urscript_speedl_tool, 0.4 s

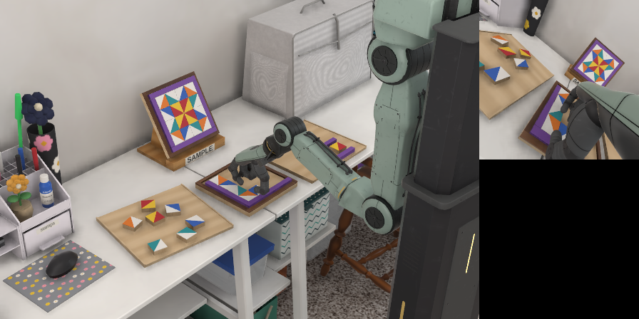R 40 1231 1836, 0 100 0, -74 0 67, 26, tips 22 25 129, 22 88 131, 8 52 86, -13 50 76. Base. Camera 1283, 0 53 85, 100 -1 0

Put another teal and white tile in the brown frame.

speedl(in_tool([0.247, 0.011, -0.007, 0.00, 0.00, 0.00]), a=5)
rq_move(198)
set_thumb([0.000, 0.000, 0.000])
set_index([0.000, 0.000, 0.000])
set_middle([0.000, 0.000, 0.003])
set_ring([0.000, -0.002, 0.004])
set_base([0.000, 0.000, 0.000])
